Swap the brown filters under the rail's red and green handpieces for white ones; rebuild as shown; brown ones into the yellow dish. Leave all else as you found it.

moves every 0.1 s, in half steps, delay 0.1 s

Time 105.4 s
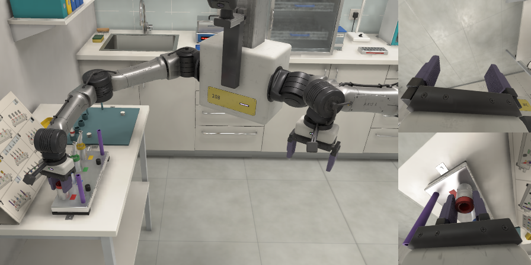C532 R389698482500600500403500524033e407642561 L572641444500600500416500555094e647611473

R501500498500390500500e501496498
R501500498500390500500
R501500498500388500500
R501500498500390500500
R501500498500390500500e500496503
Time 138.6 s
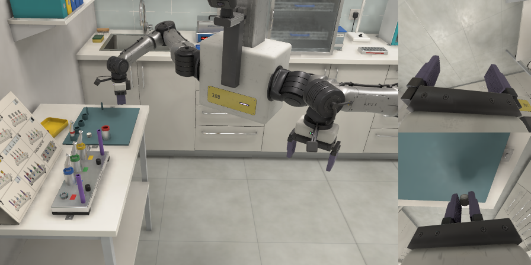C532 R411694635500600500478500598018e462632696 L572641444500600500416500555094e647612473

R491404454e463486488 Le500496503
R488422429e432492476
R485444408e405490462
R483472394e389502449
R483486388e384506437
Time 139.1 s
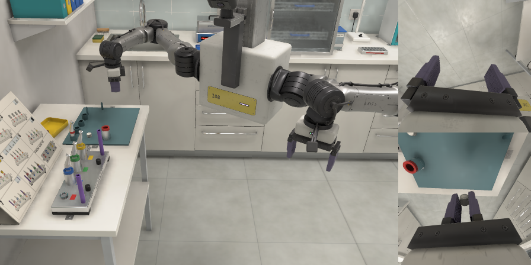C532 R408674619500600501478499598018e451629692 L572641444500600500416500555094e647611473

R483494388e387510426
R483496388
R483496388
R483496388
R483498388
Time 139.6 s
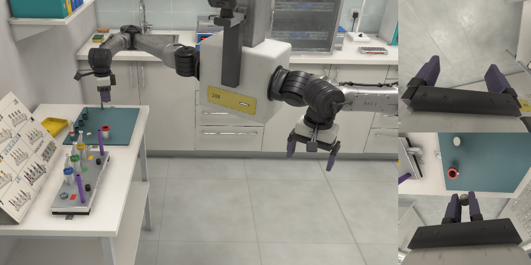C532 R404672590500600501478499598018e422631672 L572641444500600500416500555094e647611473

R484498387
R484496389
R484496389
R483496388
R483496388e459510389
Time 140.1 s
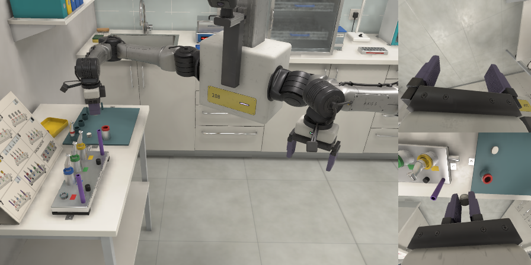C532 R400671560500600501478499598018e403635644 L572641444500600500416500555094e647611473

R483496388e469506390
R483496388e476502390
R484496389
R481496390
R481496390
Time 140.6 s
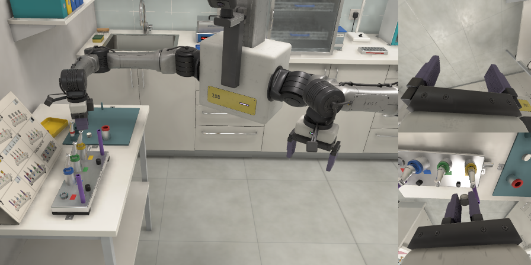C532 R396670531500600501478499598018e395637614 L572641444500600500416500555094e647611473

R483496388
R483496388
R481498390
R481504390e526490392
R482522395
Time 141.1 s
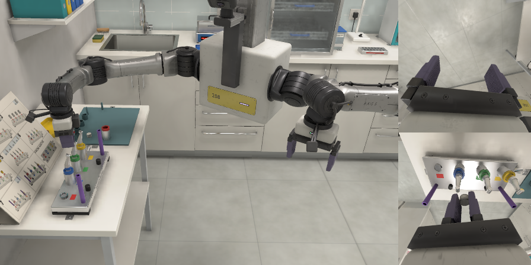C532 R392670501501600501478499598018e398637584 L572641444500600500416500555094e647611473

R483544406
R488574429
R489594453
R492602478
R495596493
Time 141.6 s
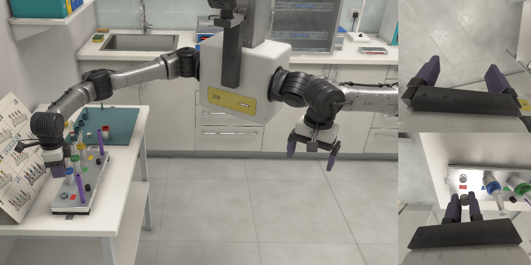C532 R389686482500600501478499598018e406642562 L572641444500600500416500555094e647611473

R497574500e505528504
R499548502
R497520500
R499508502
R499500502
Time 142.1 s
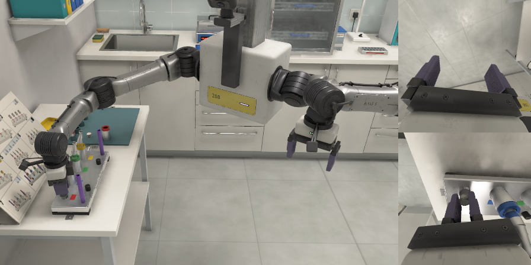C532 R389700481500600500478500598018e408649560 L572641444500600500416500555094e647611473

hold
hold
hold
R500506500
R500514500
R502516501
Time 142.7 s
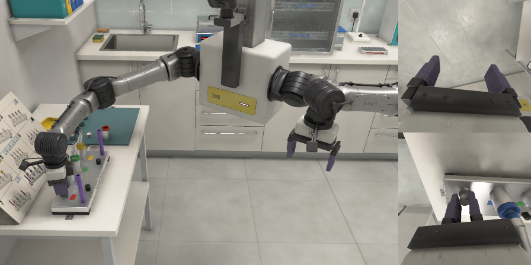C532 R388701482500600500478500598018e408649561 L572641444500600500416500555094e647611473

R502512501
R500510500
R498510499
hold
hold
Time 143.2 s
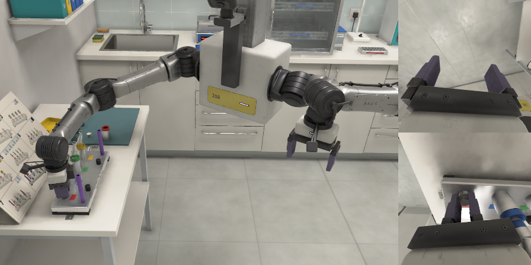C532 R388704482500600500478500598018e408651560 L572641444500600500416500555094e647611473

hold
R500500500500500500516
hold
hold
hold
hold
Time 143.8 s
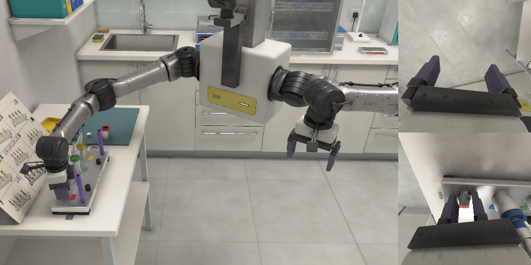C532 R389704482500600500478500598033e409651560 L572641444500600500416500555094e647611473

hold
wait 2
R500478500500500500516
R500452500500498500500
R498422499498486499500
R500406503500474500500
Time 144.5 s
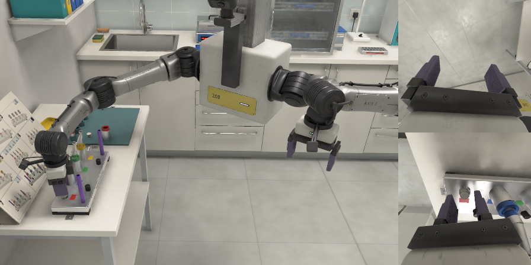C532 R389698482500600500476500597043e408649561 L572641444500600500416500555094e647611473

R505396509500466500500
R509398520500464500500e484446523
R520414542500464500500
R532432565500462500500
R543466584501462498500
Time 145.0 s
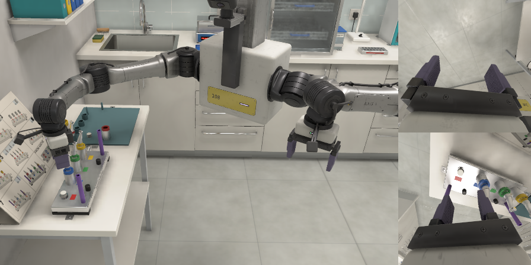C532 R392673488500600499448500585050e404637567 L572641444500600500416500555094e647611473

R547492595501462498500
R546510599503462500500
R543514599501462498500
R536516601501462498500e486504597
R532516603501462498500e491500603
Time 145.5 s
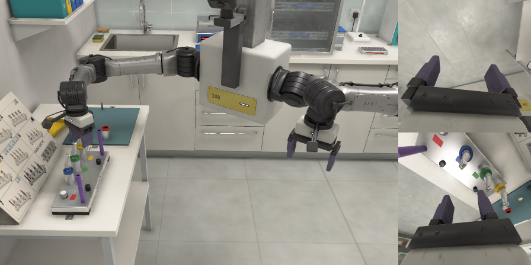C532 R403671512500600500422500562050e396638591 L572641444500600500416500555094e647611473

R525516605501462498500
R520518606501462498500
R513518608501462498500
R507516609501462498500
R500516608501462498500
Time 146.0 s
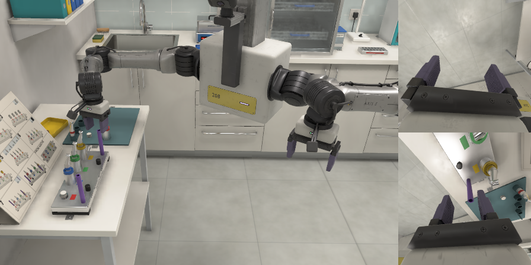C532 R408675540500600500405500531050e396638618 L572641444500600500416500555094e647611473

R495514607500462500500
R490514608500462500500
R485518607501462498500
R482528601501462498500
R483540594500462500500
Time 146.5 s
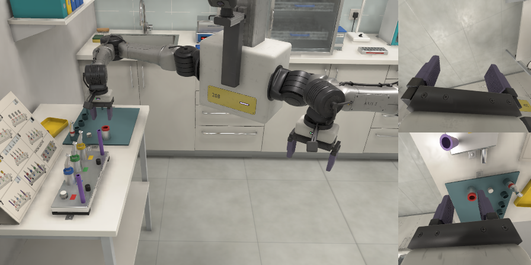C532 R405680568500600500400500497050e405635647 L572641444500600500416500555094e647611473

R485558575500464500500e541492567
R490570554502468501500
R494560526500476500500
R497542510500484500500
R497522503500492500500
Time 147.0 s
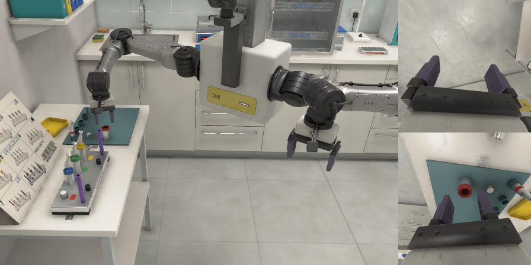C532 R402694583500600500405500470050e414633662 L572641444500600500416500555094e647611473

hold
hold
hold
R501522498
R500542500
R500548500
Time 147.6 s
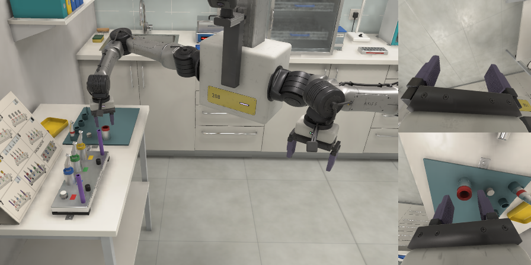C532 R402697583500600500405500468050e414633662 L572641444500600500416500555094e647611473

R500536500
R500520500
R500506500
hold
R500500500500498500460
R500500500500498500460
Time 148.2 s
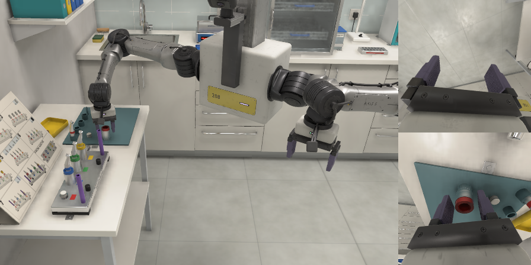C532 R402705583500600500405500468050e412634660 L572641444500600500416500555094e647611473

R500500500500500500460
R500500500500500500460
R500500500500500500461
hold
hold
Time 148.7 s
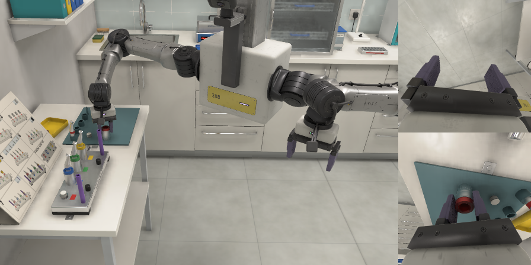C532 R402705583500600500406500467034e412634660 L572641444500600500416500555094e647611473

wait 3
R500476500500496500500
R500448500500490500500
R500416500500480500500
R498396499500470500500
R498386490500464500500
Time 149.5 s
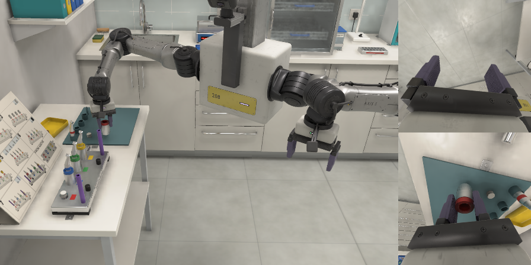C532 R402696583500600500408500460033e414632662 L572641444500600500416500555094e647611473

R496388476500462500500
R493400451500462500500
R490418427500464500500
R486444403500464500500
R484468389500464500500e441514385
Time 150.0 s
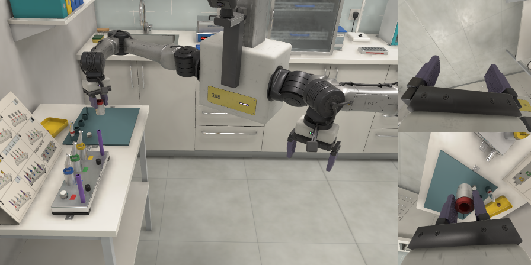C532 R401669574500600500426500432033e409633655 L572641444500600500416500555094e647611473

R484486384500462500500e448510380
R484492384500464500500e459506382
R484494384499464502500e468506381
R484494384499464502500e477502386
R484494384499462502500
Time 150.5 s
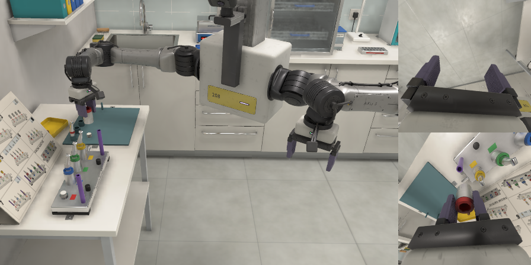C532 R397664544501600500453500412033e397635624 L572641444500600500416500555094e647611473

R482494382499464502500
R481496384499464502500
R482496385499464502500
R482496385499464502500
R484498384499464502500
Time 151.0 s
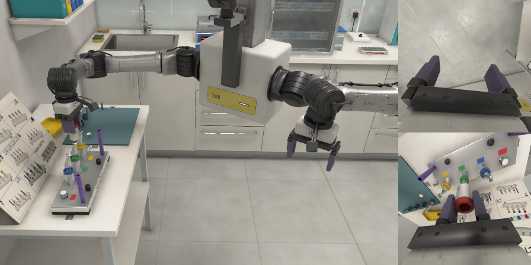C532 R393662514501600500484500401033e396636593 L572641444500600500416500555094e647611473

R482512385499464502500
R483532394499462502500
R485564413499462502500e534512417
R489590437499464502500
R491604467499466502500
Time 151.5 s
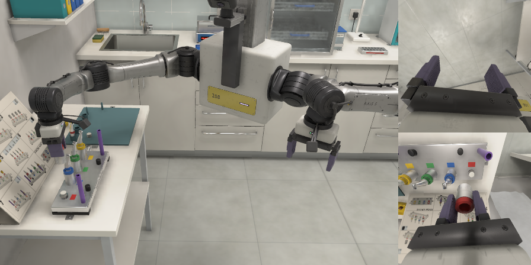C532 R390668486501600500518500402033e404636565 L572641444500600500416500555094e647611473

R494602488499468502500
R496578499499476502500
R499550502500486500500
R499524502500494500500
hold
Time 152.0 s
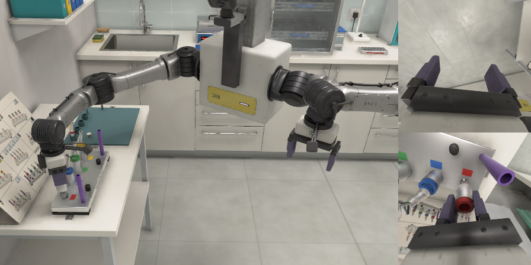C532 R389690482500600500541500409033e407645561 L572641444500600500416500555094e647611473

hold
hold
R498506499
R498514499
R500520500
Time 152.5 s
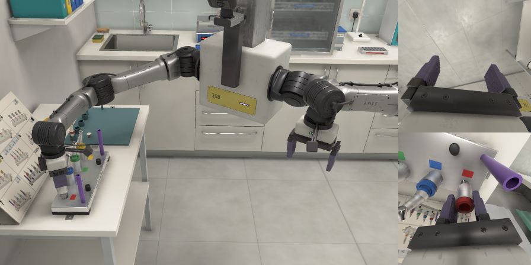C532 R388692482500600500542500409033e407646561 L572641444500600500416500555094e647611473

R500518500
R498514499
R498510499500506500500
R500508500500544500500
R500504500500584500500e500500503
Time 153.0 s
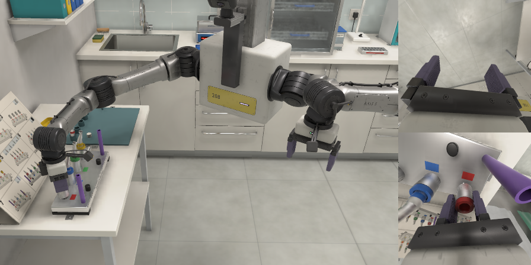C532 R388696481500600500540500409033e408648561 L572641444500600500416500555094e647611473

R500502500500604500500
R500500500500606500500
R500500500500606500500
R500500500500606500500
R500500500500606500500e500502503
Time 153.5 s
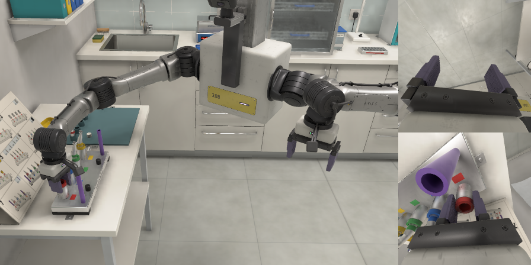C532 R388697482500600500457500410033e408650561 L572641444500600500416500555094e647611473

R500500500500606500500
R500500500500608500500
R500500500500606500500
R500500500500606500500e500502500
R500500500500606500500
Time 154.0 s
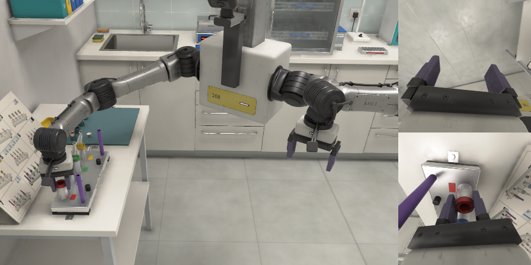C532 R388697482500600500401500484033e408651561 L572641444500600500416500555094e647611473

R500500500500606500500
R500500500500608500500
R500500500500608500500e501504498
R500500500500606500500
R500500500500606500500
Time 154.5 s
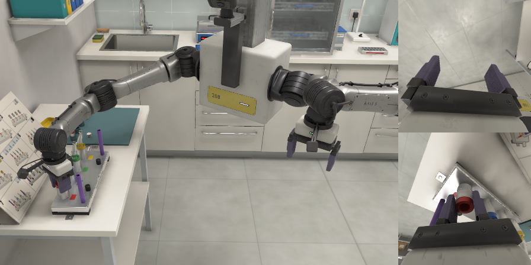C532 R389697482500600500431500572033e409653561 L572641444500600500416500555094e647611473

R500500500500606500500
R500500500500606500500e501504498
R500500500500606500500
R500500500500606500500
R500500500500608500500
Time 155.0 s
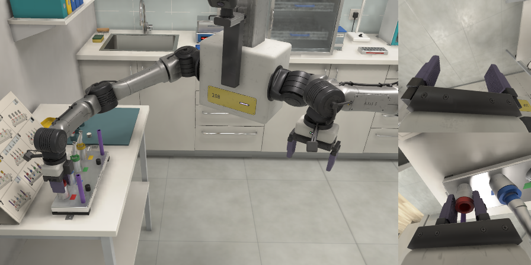C532 R389697482500600500519500598033e409654561 L572641444500600500416500555094e647611473

R500500500500606500500e501504498
R500500500500606500500
R500500500500606500500
R500500500500600500500
R500500500500564500500
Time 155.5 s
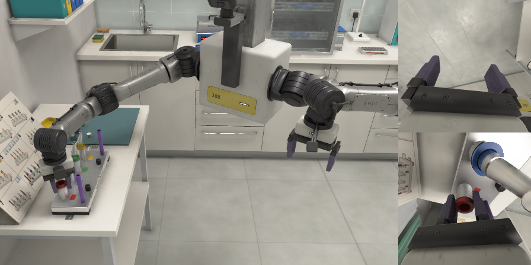C532 R389697482500600500592500540033e410656560 L572641444500600500416500555094e647611473

hold
R500500500500504500500
hold
R500502500500500500510
R500502500500500500508
hold
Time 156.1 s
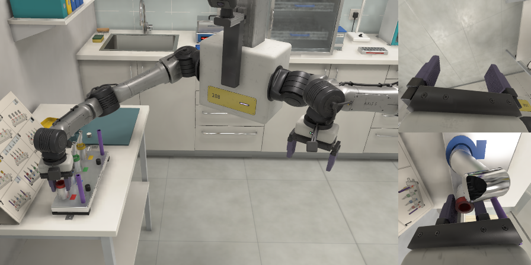C532 R388697482500600500599500513033e410657560 L572641444500600500416500555094e647611473

hold
R500500500500492500500
R500498500500456500500
R500498500500416500500e496488502
R500500500500396500500
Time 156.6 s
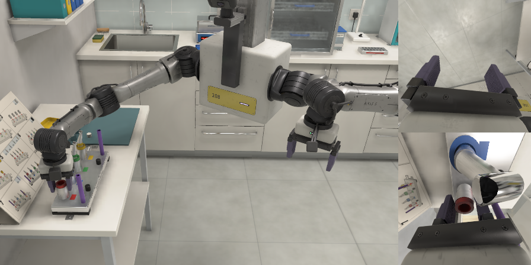C532 R389697481500600500597500525041e410657560 L572641444500600500416500555094e647611473

R500500500500392500500
R500500500500392500500
R500498500500390500500
R500498500500390500500e495486503
R500500500500392500500
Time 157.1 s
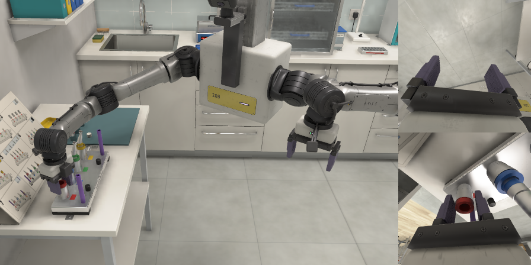C532 R389697482500600500534500594041e410655560 L572641444500600500416500555094e647611473

R498500499500392500500
R500500500500392500500
R500500500500390500500
R500500500500390500500e497488500
R500500500500390500500
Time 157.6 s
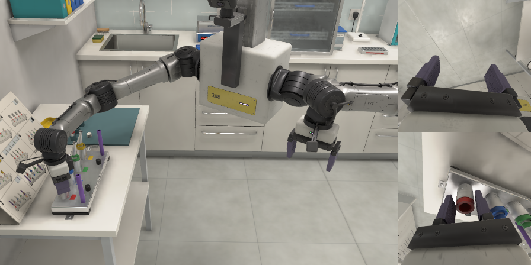C532 R389697481500600500440500580041e409653561 L572641444500600500416500555094e647611473

R500498500500392500500
R500500500500392500500
R500498500500390500500
R500500500502390501500
R500500500502390501500e498490499
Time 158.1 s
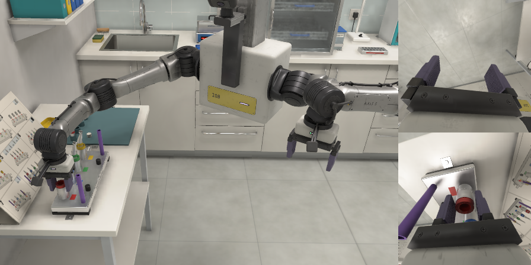C532 R389697481500600500400500494041e408651561 L572641444500600500416500555094e647611473

R500500500500392500500
R499498502500392500500
R500500500500390500500
R500500500500390500500
R500500500500392500500e497488500
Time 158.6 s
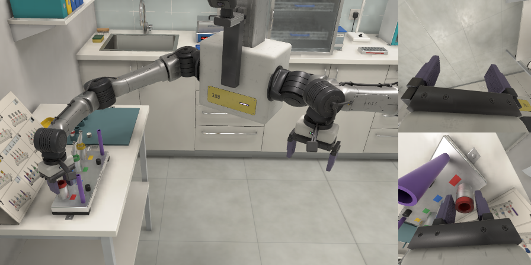C532 R388697482500600500450500413041e408650561 L572641444500600500416500555094e647611473

R500498500500392500500
R500498500500390500500
R500500500500398500500
R500502500500436500500
R500502500500474500500
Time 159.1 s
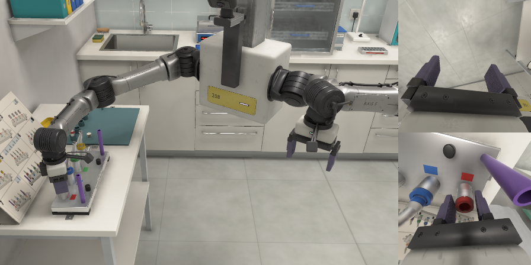C532 R388697482500600500543500410041e408648561 L572641444500600500416500555094e647611473

R500500500
R500500500500500500460
hold
R500500500
hold
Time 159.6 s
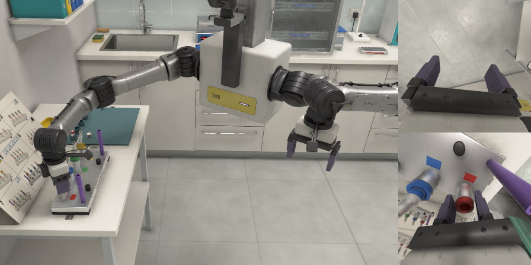C532 R388697482500600500553500415036e408648561 L572641444500600500416500555094e647611473

hold
hold
R500500500500508500500
R500500500500544500500
R500500500500584500500
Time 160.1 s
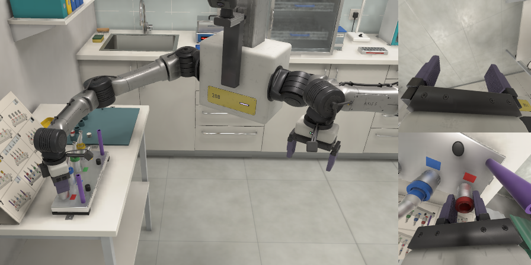C532 R388697482500600500549500413034e408648561 L572641444500600500416500555094e647611473

R500500500500606500500e500500500
R500500500500610500500
R500500500500610500500
R500500500500610500500
R500500500500608500500e500502500
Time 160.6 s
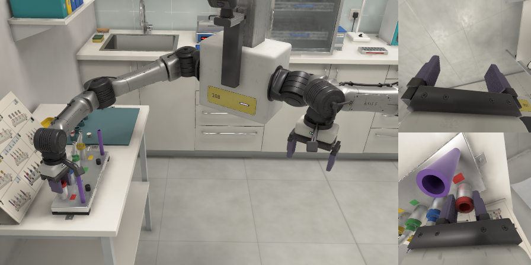C532 R388697482500600500458500409034e408649561 L572641444500600500416500555094e647611473

R500500500500608500500
R500500500500610500500
R500500500500610500500
R500500500500610500500
R500500500500610500500e500500500
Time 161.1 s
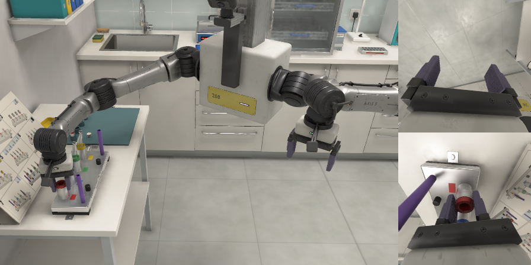C532 R388697482500600500401500485034e408651561 L572641444500600500416500555094e647611473

R500500500500610500500
R500500500500608500500
R500500500500608500500
R500500500500608500500
R500500500500610500500e501504498
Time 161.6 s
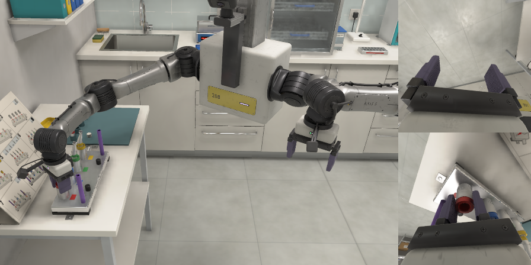C532 R389697482500600500433500575034e409652561 L572641444500600500416500555094e647611473

R500500500500610500500
R500500500500610500500
R500500500500610500500
R500500500500608500500e501504498
R500500500500608500500
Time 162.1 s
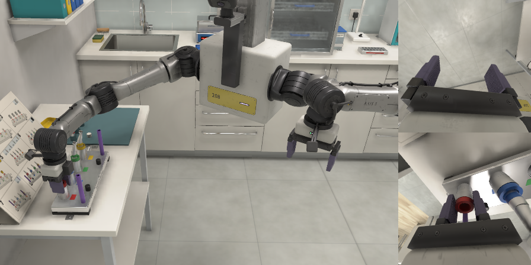C532 R389697482500600500526500597034e409655561 L572641444500600500416500555094e647611473

R500500500500610500500
R500500500500610500500
R500500500500610500500e501506498
R500500500500602500500
R500500500500564500500
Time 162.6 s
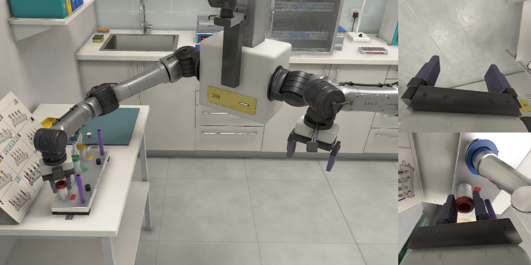C532 R388697482500600500595500531034e410656560 L572641444500600500416500555094e647611473

R500500500500524500500
hold
hold
R500500500500500500510
R500500500500500500507
hold
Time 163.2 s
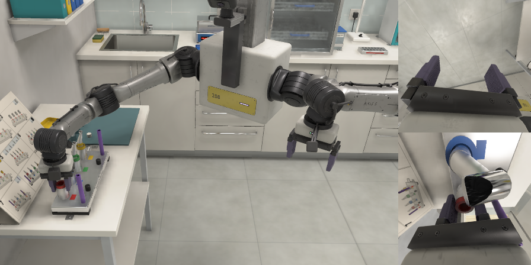C532 R388697482500600500599500513035e410657560 L572641444500600500416500555094e647611473

hold
R500500500500494500500
R500500500500456500500
R500500500500416500500
R500500500500394500500
